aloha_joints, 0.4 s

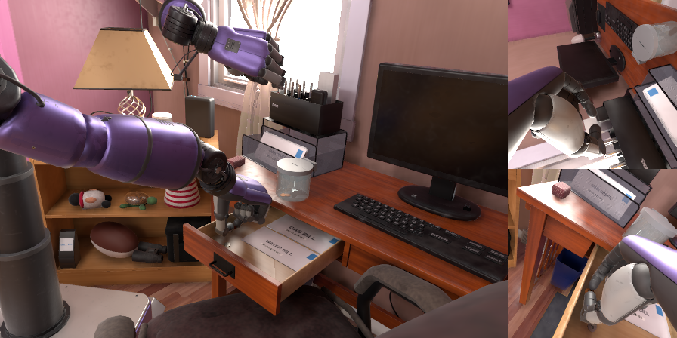R joints 39 12 -79 63 51 -27 1, 658 83 18, -7 13 -99, 62 79 6, 0, tips 29 64 195, 31 99 199, 11 78 114, -17 73 101, -38 72 91. L joints 53 43 -88 121 -14 -93 28, 730 351 415, 48 73 -49, -84 53 -3, 6, tips 29 -59 196, 35 -106 198, 5 -76 130, -17 -70 116, -37 -69 104. Torso joints 697. Camera 792 -865 622, -8 92 -39, 99 11 4
[0.931, 0.749, -1.544, 2.105, -0.240, -1.623, 0.487, 0.04, 0.029, -0.059, 0.196, 0.035, -0.106, 0.198, 0.005, -0.076, 0.130, -0.017, -0.070, 0.116, -0.037, -0.069, 0.104, 0.679, 0.205, -1.380, 1.105, 0.883, -0.465, 0.024, 0.00, 0.029, 0.064, 0.195, 0.031, 0.099, 0.199, 0.011, 0.078, 0.114, -0.017, 0.073, 0.101, -0.038, 0.072, 0.091, 0.697]

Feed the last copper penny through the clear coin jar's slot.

[0.931, 0.749, -1.544, 2.105, -0.240, -1.623, 0.486, 0.04, 0.029, -0.059, 0.196, 0.035, -0.106, 0.198, 0.006, -0.076, 0.130, -0.017, -0.070, 0.116, -0.037, -0.069, 0.104, 0.686, 0.210, -1.381, 1.108, 0.898, -0.471, 0.017, 0.00, 0.030, 0.067, 0.194, 0.032, 0.095, 0.197, 0.011, 0.078, 0.113, -0.017, 0.074, 0.100, -0.037, 0.072, 0.091, 0.697]
